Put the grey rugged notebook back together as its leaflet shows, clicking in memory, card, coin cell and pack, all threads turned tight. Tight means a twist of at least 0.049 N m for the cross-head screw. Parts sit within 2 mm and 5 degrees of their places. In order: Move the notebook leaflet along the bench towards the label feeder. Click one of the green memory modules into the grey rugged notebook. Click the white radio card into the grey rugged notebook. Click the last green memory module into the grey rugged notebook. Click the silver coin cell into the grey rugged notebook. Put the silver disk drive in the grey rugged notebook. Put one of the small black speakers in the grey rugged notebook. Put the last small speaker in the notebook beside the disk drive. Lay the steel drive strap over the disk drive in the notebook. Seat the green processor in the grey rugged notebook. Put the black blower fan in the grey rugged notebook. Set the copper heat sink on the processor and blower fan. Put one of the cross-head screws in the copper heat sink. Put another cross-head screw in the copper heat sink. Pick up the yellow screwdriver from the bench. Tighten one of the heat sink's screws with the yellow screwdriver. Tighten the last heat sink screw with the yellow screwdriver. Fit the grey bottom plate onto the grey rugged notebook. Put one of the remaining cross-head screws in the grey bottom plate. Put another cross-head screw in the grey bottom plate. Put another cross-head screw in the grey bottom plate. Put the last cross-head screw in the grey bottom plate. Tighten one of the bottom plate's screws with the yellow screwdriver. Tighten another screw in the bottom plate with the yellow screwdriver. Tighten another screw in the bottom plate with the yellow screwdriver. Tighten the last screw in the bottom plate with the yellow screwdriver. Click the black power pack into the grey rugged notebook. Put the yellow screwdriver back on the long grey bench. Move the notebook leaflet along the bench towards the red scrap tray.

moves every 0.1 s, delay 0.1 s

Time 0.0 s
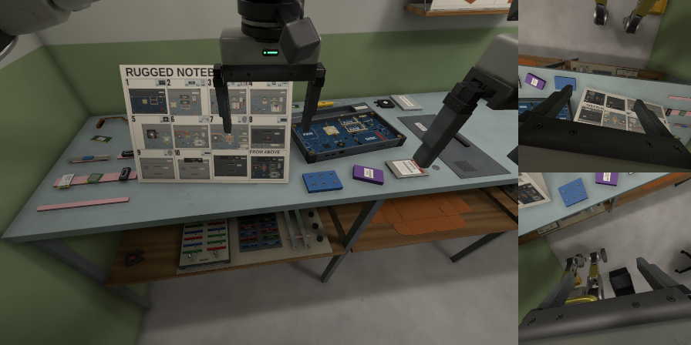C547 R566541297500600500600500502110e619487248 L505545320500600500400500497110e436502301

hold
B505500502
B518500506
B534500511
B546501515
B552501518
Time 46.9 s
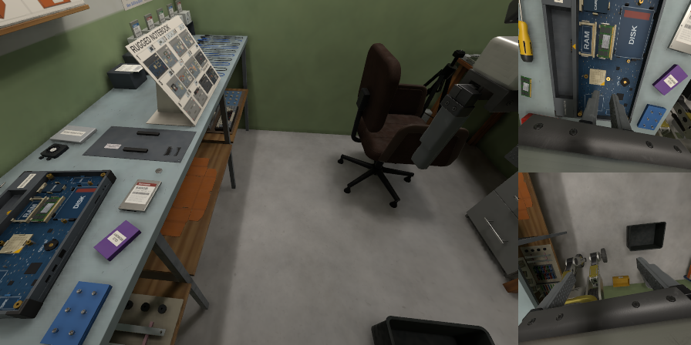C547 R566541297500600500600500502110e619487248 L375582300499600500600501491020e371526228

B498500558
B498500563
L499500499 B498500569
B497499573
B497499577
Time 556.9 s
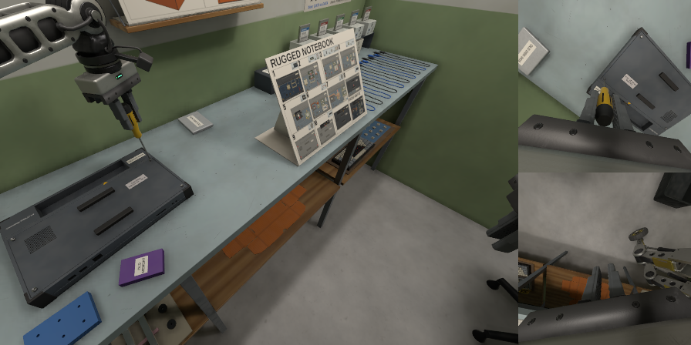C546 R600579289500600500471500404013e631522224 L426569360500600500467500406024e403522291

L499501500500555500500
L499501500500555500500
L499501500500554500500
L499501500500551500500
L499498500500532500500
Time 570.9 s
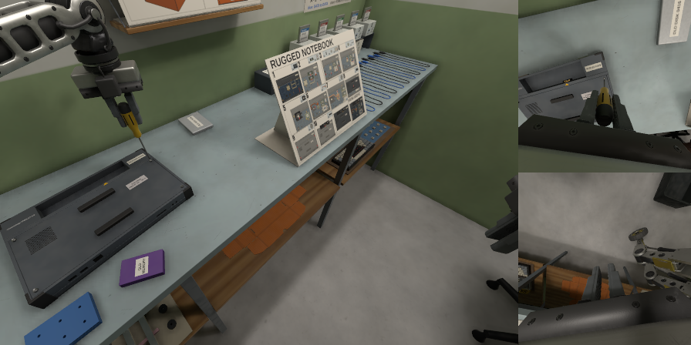C547 R600580289500600500471500404013e631522224 L425569360500600500589500545024e404521292

L499500499500445500500
L499499499500445500500
L499500499500445500500
L500500499500449500500
L500500499500468500500
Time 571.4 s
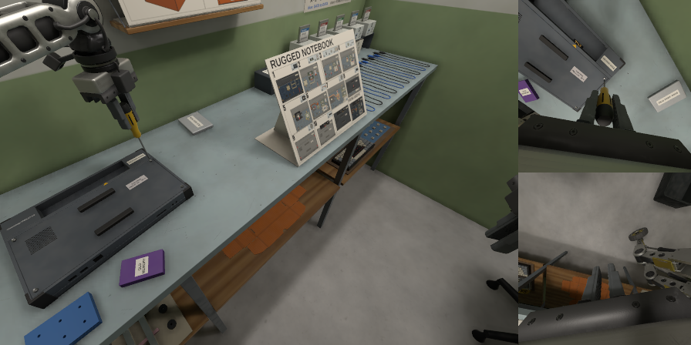C547 R600580289500600500471500404013e631522224 L424569360500600500509500600024e403522291

hold
L500503500
L501506500500500500500
hold
L500502500
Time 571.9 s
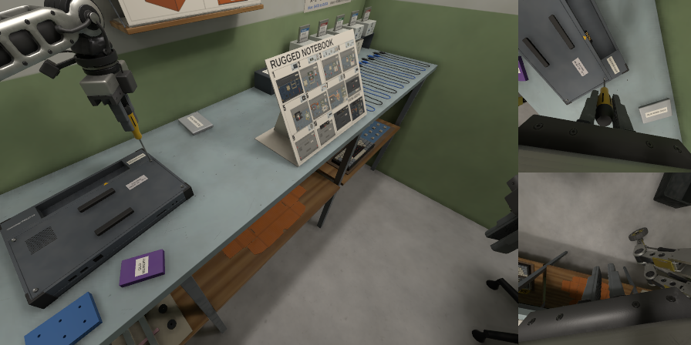C547 R600580289500600500471500404013e631522224 L425570359500600500490500599024e403522291

hold
hold
L500501501500522500500
L500501501500545500500
L500501501500554500500
L500501501500555500500
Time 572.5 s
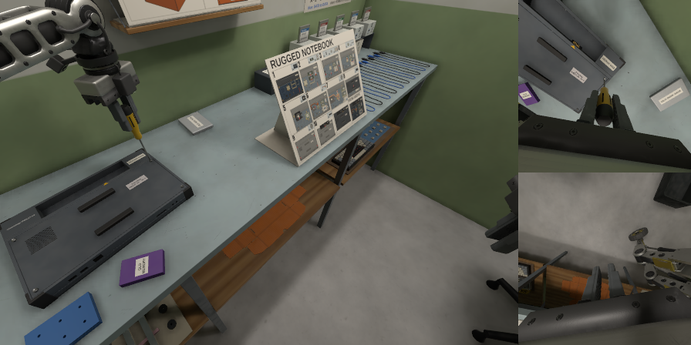C547 R600580289500600500471500404013e631522224 L425570360500600500532500595024e403522291

L501501501500555500500
L501501501500555500500
L501501501500555500500
L501501501500554500500
L501501501500554500500
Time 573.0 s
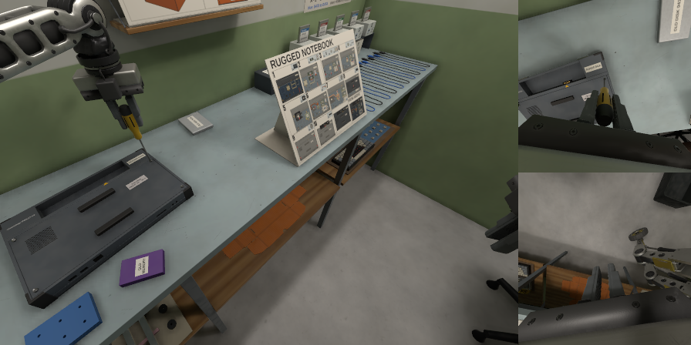C547 R600580289500600500471500404013e631522224 L425570360500600500597500523024e404523292

L501501500500555500500
L501501500500555500500
L501501500500555499500
L501501500500555499500
L501501500500555500500
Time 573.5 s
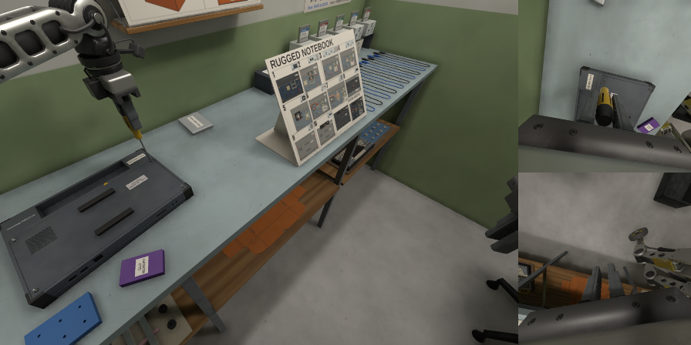C546 R600580289500600500471500404013e631522224 L425570360500600500577500437024e404523292

L501501499500555500500
L501501499500554500500e498498498
L500501499500554499500
L500501499500555499500
L500501499500555500500
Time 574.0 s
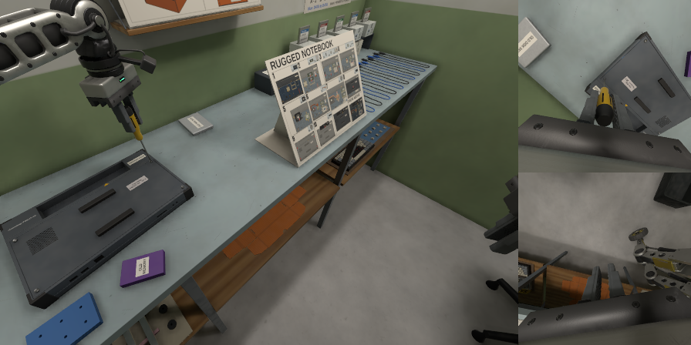C546 R600581289500600500471500404013e631522224 L426571360500600500477500403024e403523292

L500501499500555500500
L499501500500555500500
L499501500500555500500
L499501500500554500500
L499501500500551500500
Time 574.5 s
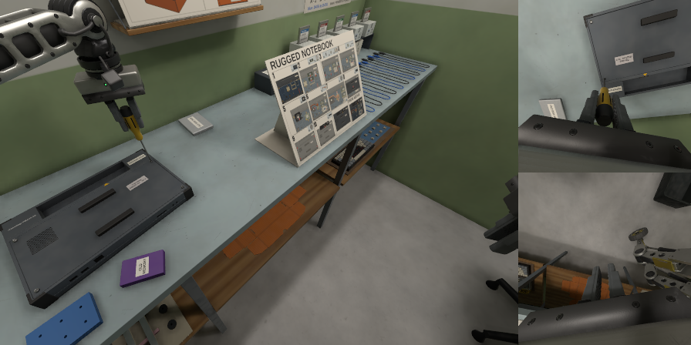C546 R600581289500600500471500404013e631522224 L426571359500600500409500459024e403523291

L499498500500532500500
L500496500500508500500
L501495500500479500500
L501497500500457500500
L501499501500448500500
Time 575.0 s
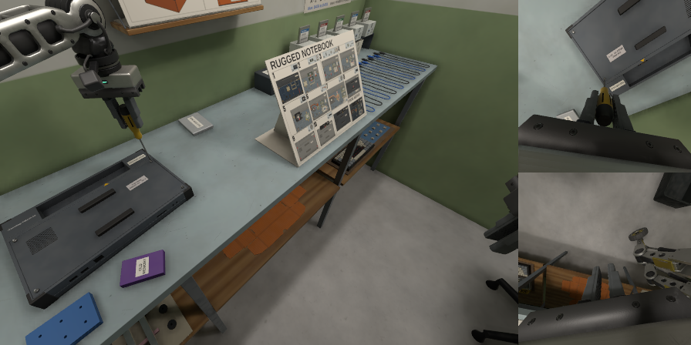C547 R600581289500600500471500404013e631522224 L425570359500600500400500493024e403522291

L501500501500446500500
L501500501500445500500
L500500501500445500500e501496500
L500500501500445500500
L500499501501445500500
